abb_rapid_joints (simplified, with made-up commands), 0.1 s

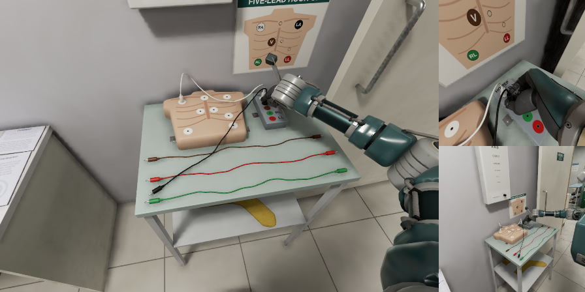R joints 62 53 -67 88 30 -61 120, 712 -295 64, 55 34 -76, 47 -88 -5, 6, tips 15 31 124, 15 62 126, 7 44 74, -10 40 66, -22 39 59. Torso joints 613. Base. Head -10 50. Camera 129 -18 529, 63 -11 -77, -17 -99 0
MoveAbsJ [62.2,52.6,-66.9,87.8,29.7,-60.9,120.4], v10, fine, tool0;
g_MoveTo 6.4;
Set_thumb [15.1,31.3,124.1];
Set_index [15.3,61.7,125.8];
Set_middle [6.6,43.5,73.9];
Set_ring [-9.8,40.0,65.8];
Set_little [-21.6,39.0,59.4];
Set_torso [612.6];
Set_base [0.0,0.0,0.0];
Set_head [-9.9,50.0];

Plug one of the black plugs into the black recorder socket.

g_MoveTo 0.2;
Set_thumb [15.4,34.6,124.1];
Set_index [16.3,55.6,125.8];
Set_middle [6.5,43.5,73.5];
Set_ring [-9.9,39.9,65.8];
Set_little [-21.1,39.4,59.0];
